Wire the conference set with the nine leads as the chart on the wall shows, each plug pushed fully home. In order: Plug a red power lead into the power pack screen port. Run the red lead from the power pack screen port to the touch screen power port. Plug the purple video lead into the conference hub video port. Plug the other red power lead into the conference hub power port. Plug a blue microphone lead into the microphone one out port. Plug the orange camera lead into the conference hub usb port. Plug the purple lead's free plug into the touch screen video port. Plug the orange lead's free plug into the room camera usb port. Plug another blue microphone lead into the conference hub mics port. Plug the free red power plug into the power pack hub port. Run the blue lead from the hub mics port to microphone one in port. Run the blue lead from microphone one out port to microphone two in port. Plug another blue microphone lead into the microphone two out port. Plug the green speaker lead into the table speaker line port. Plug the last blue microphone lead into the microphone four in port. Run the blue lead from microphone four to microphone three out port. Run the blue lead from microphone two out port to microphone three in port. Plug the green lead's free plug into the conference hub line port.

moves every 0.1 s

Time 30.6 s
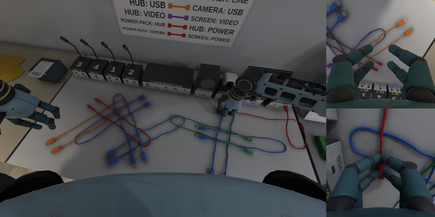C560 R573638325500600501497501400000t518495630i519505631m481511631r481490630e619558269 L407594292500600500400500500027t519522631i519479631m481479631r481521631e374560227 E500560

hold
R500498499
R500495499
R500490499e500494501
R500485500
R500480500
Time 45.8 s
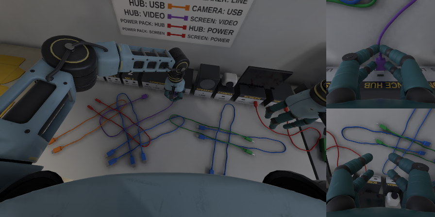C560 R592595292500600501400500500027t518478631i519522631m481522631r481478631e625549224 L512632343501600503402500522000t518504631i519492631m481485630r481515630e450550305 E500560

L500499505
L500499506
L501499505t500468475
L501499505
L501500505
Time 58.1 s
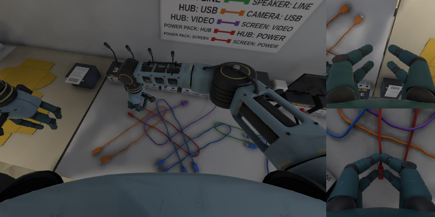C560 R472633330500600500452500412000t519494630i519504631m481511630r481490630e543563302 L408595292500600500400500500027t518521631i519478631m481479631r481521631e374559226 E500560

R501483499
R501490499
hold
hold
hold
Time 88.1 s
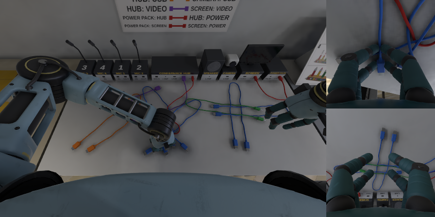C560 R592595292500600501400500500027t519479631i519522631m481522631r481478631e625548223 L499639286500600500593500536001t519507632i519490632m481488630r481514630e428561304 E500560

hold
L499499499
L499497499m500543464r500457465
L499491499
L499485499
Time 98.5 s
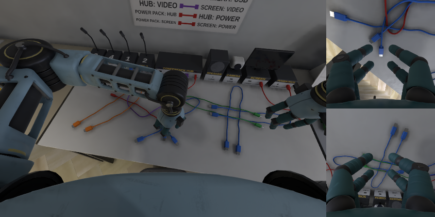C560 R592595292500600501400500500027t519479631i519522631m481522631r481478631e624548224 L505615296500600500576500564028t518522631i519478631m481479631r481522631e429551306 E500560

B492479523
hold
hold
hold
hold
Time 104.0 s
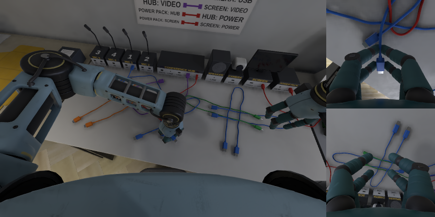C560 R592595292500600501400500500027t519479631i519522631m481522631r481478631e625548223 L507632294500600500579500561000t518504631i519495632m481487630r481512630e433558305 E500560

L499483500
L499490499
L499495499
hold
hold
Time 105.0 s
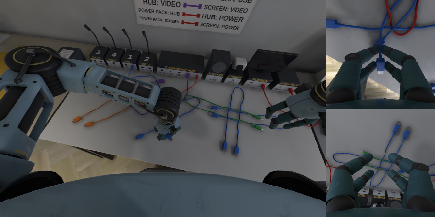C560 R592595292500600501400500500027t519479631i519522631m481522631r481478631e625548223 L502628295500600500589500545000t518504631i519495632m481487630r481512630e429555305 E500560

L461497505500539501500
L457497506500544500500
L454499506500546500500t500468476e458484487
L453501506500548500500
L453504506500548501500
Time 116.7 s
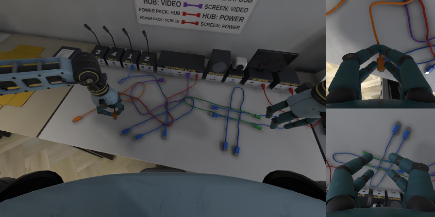C560 R592594292500600501400500500027t519479631i519522631m481522631r481478631e626548223 L451617315500600500597500525000t518501630i519492631m481488630r481515631e385543278 E500560

L550499505500447499500
L550500505500448499500
L550499505501448500500
L550500505501447500500e542498532
L549499505501447499500
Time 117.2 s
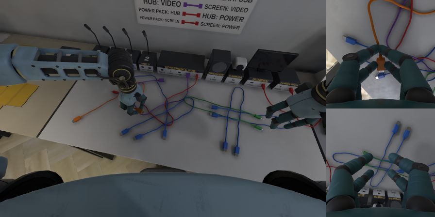C560 R592594292500600501400500500027t519479631i519522631m481522631r481478631e626548223 L473617318499600500550501586000t518501630i519492631m481488630r481515631e401543293 E500560

L549500505500447499500
L549499505500447499500
L549500505500447499500
L549499505501448499500
L548499504501449499500
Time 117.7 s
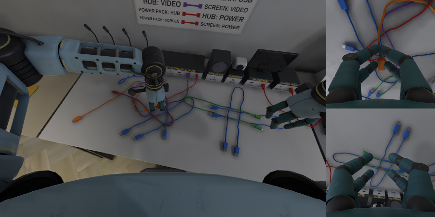C560 R592594292500600501400500500027t519479631i519522631m481522631r481478631e625548223 L494617320499600499475500597000t518501630i519492631m481488630r481515631e420544303 E500560

L545499504501455500500
L539499504501464500500
L531500503501478499500
L522500502
L512500501
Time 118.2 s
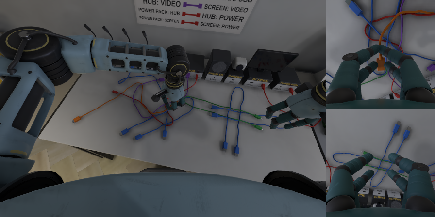C560 R592594292500600501400500500027t519479631i519522631m481522631r481478631e625548223 L509617322499600500438500579000t518501630i519492631m481488630r481515631e435546306 E500560

hold
hold
L499499499
L499499499500500500500
hold
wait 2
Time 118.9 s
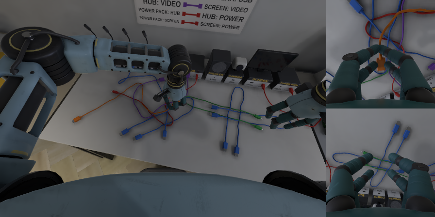C560 R592594292500600501400500500027t519479631i519522631m481522631r481478631e625548223 L510617322500600500439500579000t518501630i519492631m481488630r481515631e437546306 E500560

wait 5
B501500500
B509498500
B522495500
B535493500
B544491500
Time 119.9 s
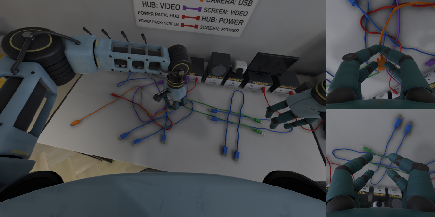C560 R592594293500600502400500500027t519479631i519522631m481522631r481478631e626548225 L510617323500600500439500579000t518501630i519492631m481488630r481515631e437546308 E500560

B548490500
B545491501
B537493501
B524495500
hold
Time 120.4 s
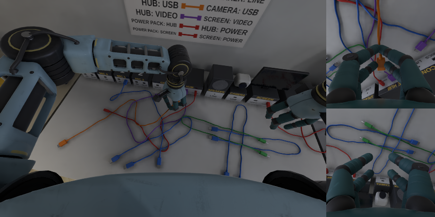C560 R592595291500600501400500500027t519479631i519522631m481522631r481478631e625548221 L510617321500600499439500579000t518501630i519492631m481488630r481515631e436546304 E500560

hold
hold
hold
hold
hold
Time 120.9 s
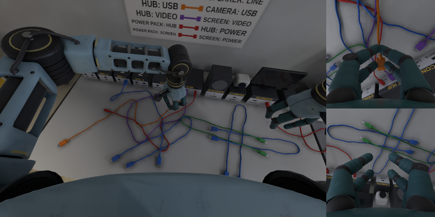C560 R592594292500600501400500500027t519479631i519522631m481522631r481478631e625548224 L510617322500600500438500579000t518501630i519492631m481488630r481515631e437546306 E500560

hold
hold
hold
hold
hold
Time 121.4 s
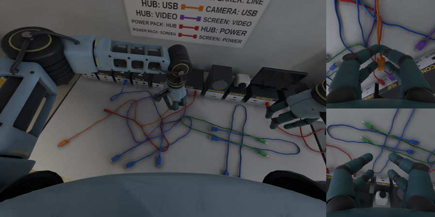C560 R592594292500600501400500500027t519479631i519522631m481522631r481478631e625548223 L510617322500600500438500579000t518501630i519492631m481488630r481515631e437546306 E500560

hold
hold
hold
hold
hold
L500507505500491500500
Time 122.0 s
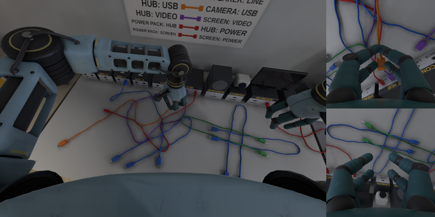C560 R592594292500600501400500500027t519479631i519522631m481522631r481478631e625548223 L510617322500600500438500579000t518501630i519492631m481488630r481515631e437546306 E500560

L502514512501481500500
L504522521501468500500
L505525529501460500500
L506526535500456499500
L506525537501458499500
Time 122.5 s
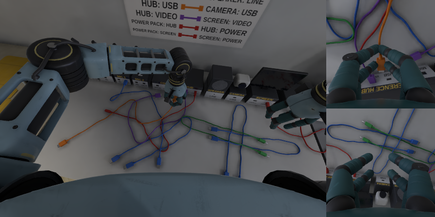C560 R592594292500600501400500500027t519479631i519522631m481522631r481478631e625548223 L512627333500600499408500539000t518501630i519492631m481488630r481515631e442552306 E500560

L505520532501471500500
L504515524501485500500
L502508513
hold
hold
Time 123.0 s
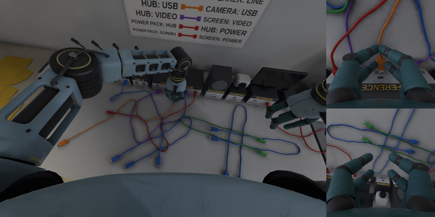C560 R592594292500600501400500500027t519479631i519522631m481522631r481478631e625548223 L514632341499600500402500520000t518501630i519492631m481488630r481515631e449556305 E500560

hold
hold
hold
hold
hold
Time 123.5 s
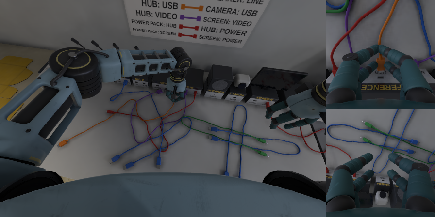C560 R592594292500600501400500500027t519479631i519522631m481522631r481478631e625548223 L514632341500600500402500520000t518501630i519492631m481488630r481515631e449556305 E500560

hold
hold
hold
hold
hold
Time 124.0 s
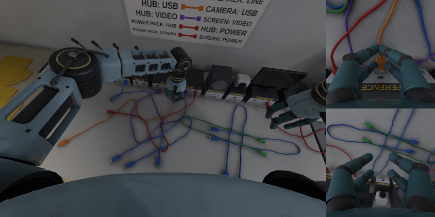C560 R592594292500600501400500500027t519479631i519522631m481522631r481478631e625548223 L514632341500600500402500520000t518501630i519492631m481488630r481515631e449556305 E500560

L499499500
L500499502502502499500
L500499504503504499500
L500499505503505499500
L500499505502504500500
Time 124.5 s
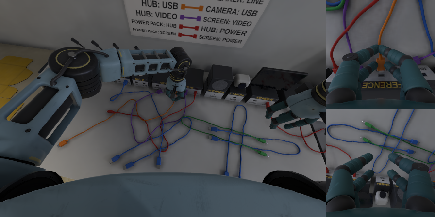C560 R592594292500600501400500500027t519479631i519522631m481522631r481478631e625548223 L514632343501600503403500524000t518501630i519492631m481488630r481515631e449556305 E500560

L501499505
L501500505
L500500506
L500499506
L500499506
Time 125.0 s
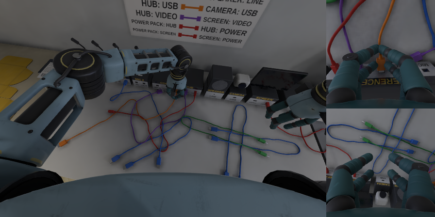C560 R592594292500600501400500500027t519479631i519522631m481522631r481478631e625548223 L515632346500600503403500526000t518501630i519492631m481488630r481515631e451557305 E500560

L501499506
L501500507
L501499508
L501500509
L501500510
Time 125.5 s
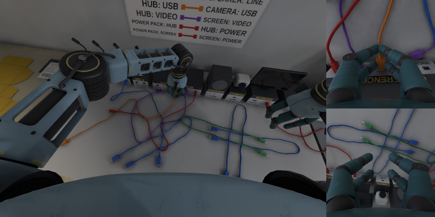C560 R592594292500600501400500500027t519479631i519522631m481522631r481478631e626548225 L515632349500600503403499526000t518501630i519492631m481488630r481515631e454558305 E500560

L501500509
hold
hold
hold
hold
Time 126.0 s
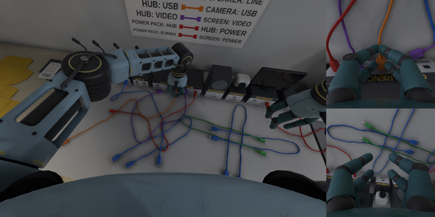C560 R592594292500600501400500500027t519479631i519522631m481522631r481478631e626548225 L516632349500600502403499526000t518501630i519492631m481488630r481515631e456558305 E500560

Lt500470477i500544461m500542466r500457466
L500500505t500484488i500531478m500531481r500468481
Lt500507498i500504495m500506496r500492496
R498501502t500498500i500501500m500501500r500499500 Lt500520501i500486500m500491501r500507501
R492502505499501500500 L500501504t500521502i500484501m500489501r500508501
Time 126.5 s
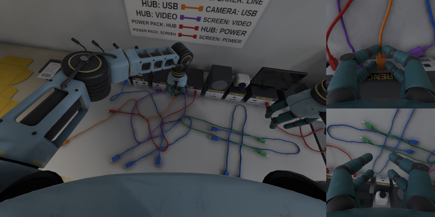C560 R592595292500600501400500500028t519478631i519522631m481522631r481478631e625548224 L515632350500600503403499526010t518514630i519488630m481484630r481518631e455558304 E500560

R484503508499502500500 L500499500i500484502m500489501r500508501
R473504512499503500500 L498489497499500500500t500505500i500493500m500495500r500507500
R464505517500505500500 L496478494498500499500t500499500i500498500m500499500r500505500
R456507523500506500500 L495464486i500501500m500502500
R452509525500506500500 L492455477r500498500
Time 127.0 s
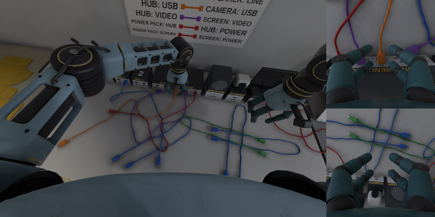C560 R578597299500600499400500507030t519477631i519523631m481523631r481477631e627548238 L515624346501600502403501525028t518522631i519478631m481477631r481525631e452554304 E500560

R449510526500507500500 L481451466499499500500r500497500
R448510526500507500500 L466454459499497501500r500497500
R447510527501507501500 L450464458499496501500
R446510527501507501500e475503561 L438474461499495501500
R447510527501507501500 L431483465498495500500
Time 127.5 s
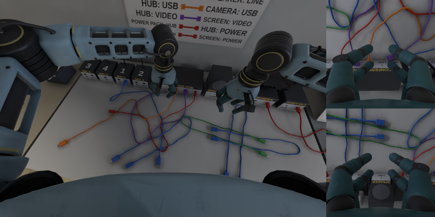C560 R556602311500600499401500517030t519477631i519523631m481523631r481477631e620550266 L497608331501600503402500521027t518522631i519479631m481478631r481522631e429542305 E500560

R447509527501507500500 L429487466498495500500
R448510527501507500500 L428489467498495501500
R448510527501507500500 L427489467498495501500
R448510527501507501500 L427490468498495501500e436496455
R448510527501507501500 L427490468498495501500
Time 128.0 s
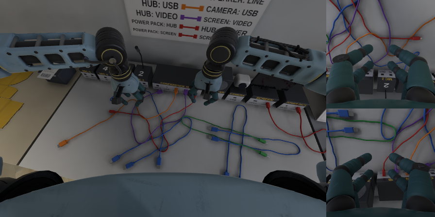C560 R535606323500600498404501527030t519477631i519523631m481523631r481477631e604552288 L467603318501600502401501514027t518522631i519479631m481478631r481522631e398540290 E500560

R448510527502507501500e452504534 L428490467499495501500
R449510528502507500500e451503530 L428490467499495501500
R449510528502507500500e449504526 L428490467499495501500
R449511527501507501500e448504522 L428490468498494501500
R449513527501507501500 L429490468499494501500
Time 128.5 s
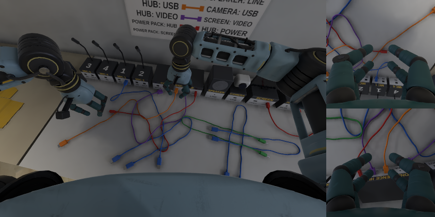C560 R512611336501600498407501537030t519477631i519523631m481523631r481477631e583554301 L436599305502600502400502506027t518522631i519479631m481478631r481522631e376543260 E500560

R451515527501507501500 L430490468499495502500
R452519527502507501500 L435491470499495502500
R455522525502507501500 L443492473
R460525523502506501500 L455494478498497501500
R466526519502505501500 L467495484
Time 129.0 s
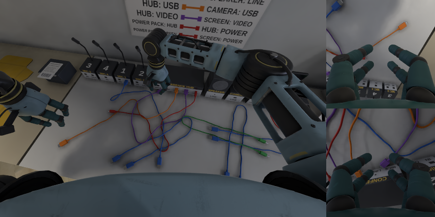C560 R493620347500600498411501546030t519477631i519523631m481523631r481477631e558558305 L411595294501600502400501500027t518522631i519479631m481478631r481522631e373553229 E500560

R475523515 L481497490
R483518511
R492510506
R498504503501500500500 L501499498500500501500
hold
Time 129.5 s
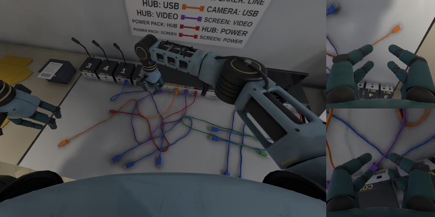C560 R486626350500600499412500548030t519477631i519523631m481523631r481477631e546561303 L408595292501600501400501500027t518522631i519479631m481478631r481522631e374554225 E500560

hold
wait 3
R502500499
R503500499 L502499499
hold
hold
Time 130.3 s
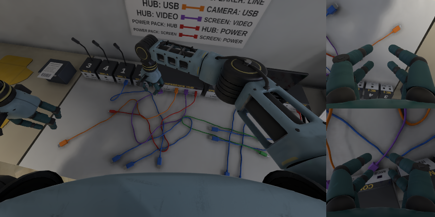C560 R487626350500600500412500548030t519477631i519523631m481523631r481477631e547561303 L408595292500600501400500500027t518522631i519479631m481478631r481522631e374554225 E500560

hold
R501504498t500501500
R502509497
R502515497
R502519497
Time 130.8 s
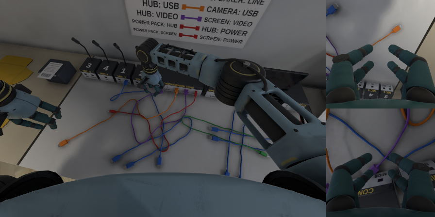C560 R487630350500600500412500548029t519478631i519523631m481523631r481477631e547563303 L408595292500600501400500500027t518522631i519479631m481478631r481522631e374554225 E500560

R502521497
R501522498t500505500i500495500m500495500r500505500
R501517499
R501512499t500505500i500495500m500495500r500505500
R501506499t500505500i500495500m500495500r500505500
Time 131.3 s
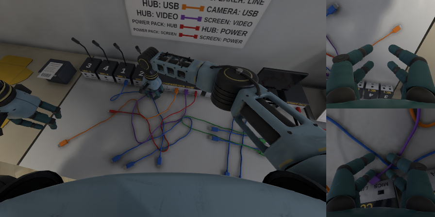C560 R487638350500600499412500548018t519483631i519518631m481518631r481482631e545567302 L408595292500600501400500500027t518522631i519479631m481478631r481522631e374554225 E500560

Rt500505500i500495500m500495500r500499500
Rt500505500i500495500m500495500r500499500
Rt500505500i500495500m500494500
Rt500505500i500495500m500494500
R501500498t500506500i500495500m500494500
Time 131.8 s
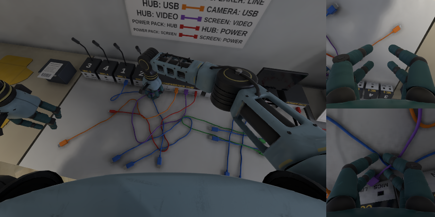C560 R487638350500600500412500548004t519490632i519511631m481513632r481480632e545567302 L408595292500600501400500500027t518522631i519479631m481478631r481522631e374554225 E500560

R500500494t500506499i500495500m500493499
R499500488t500506499i500495500m500492499e506498502
R498500481t500506499i500495500m500493499
R497500475t500505500i500494500m500494500
R496500472500501500500t500505500i500493499m500495500
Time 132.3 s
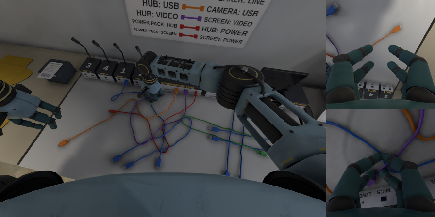C560 R486638343500600500412500548000t519496632i519508633m481504631r481481631e548566303 L408595292500600501400500500027t518522631i519479631m481478631r481522631e374554225 E500560

R495500471t500502499i500495498m500499499r500503499
R496501475t500516491i500475486m500481488r500523490
R497501481t500521487i500467479m500474482r500531485
R499500489t500512492i500478486m500486490r500520491
R500499494t500493498i500500495m500507499r500502498
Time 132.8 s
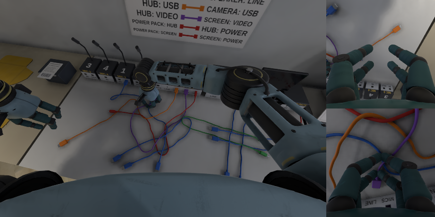C560 R484638335500600500413500549000t519496631i519507632m481500629r481487630e552567303 L408595292500600501400500500027t518522631i519479631m481478631r481522631e374554225 E500560

Rt500481500i500515499m500522502r500490501
R501498499t500480501i500519500m500524502r500487502
R501494499t500487501i500516501m500519502
R501489499i500507500r500495501
R501480499m500503500
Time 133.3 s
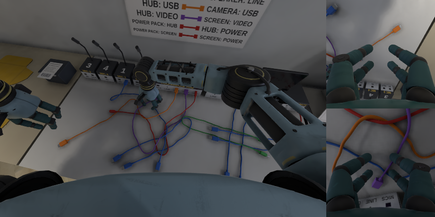C560 R484636335500600500413500548031t519476631i519524631m481525631r481476631e552567303 L408595292500600501400500500027t518522631i519479631m481478631r481522631e374554225 E500560

R501472500500501500500
R502470501500507500500m500499500e503483504
R504473503500515500500e504486503
R506479505500525500500e504490502
R508484507500533500500e504494501
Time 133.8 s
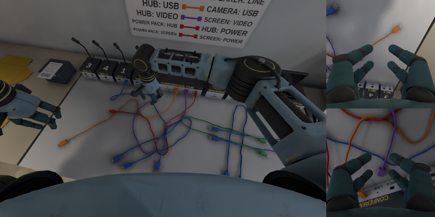C560 R485625337500600500424500565031t519476631i519524631m481524631r481476631e555561305 L408595292500600501400500500027t518522631i519479631m481478631r481522631e374554225 E500560

R509490508500538500500 Le500503501
R509496508500538500500
R508504507500532500500
R506509505500524500500
R504508503500514500500
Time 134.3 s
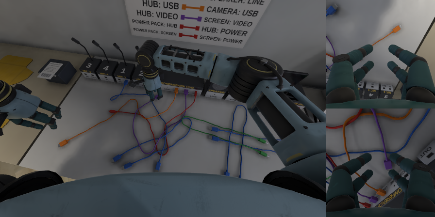C560 R488625340500600500462500593031t519476631i519524631m481524631r481476631e556562304 L408595292500600501400500500027t518522631i519479631m481478631r481522631e374555225 E500560

R502505500
R501501499
hold
hold
R502503504501492501500
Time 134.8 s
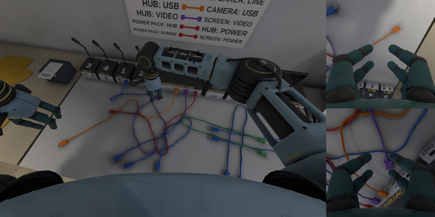C560 R488626340500600500465500594031t519476631i519524631m481524631r481476631e556562304 L408595292500600501400500500027t518522631i519479631m481478631r481522631e374555225 E500560

R503508509501485501500
R504516511500480500500
R504523511500481500500
R503526508500485500500
R502526504501490500500
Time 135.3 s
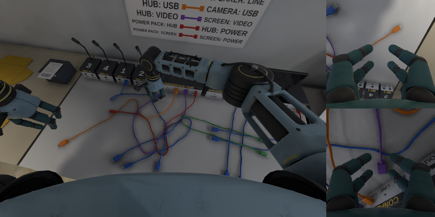C560 R489634345500600500443500582031t519476631i519524631m481524631r481476631e553565303 L408595292500600501400500500027t518522631i519479631m481478631r481522631e374555225 E500560

R501518501 L501499499
R501511500t500505500i500495500m500495500r500505500
hold
R501501499500500501500t500505500r500505500
Rt500505500i500496500m500495500r500505500
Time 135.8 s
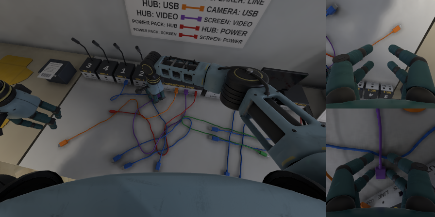C560 R490638345500600500440500580021t519482631i519519631m481519631r481481631e552568303 L408595292500600501400500500027t518522631i519479631m481478631r481522631e374555225 E500560

Rt500505500i500496500r500505500
Rt500505500i500496500m500495500r500505500
Rt500505500i500496500m500501500r500501500
Rt500505500i500496500
Rt500505500i500496501
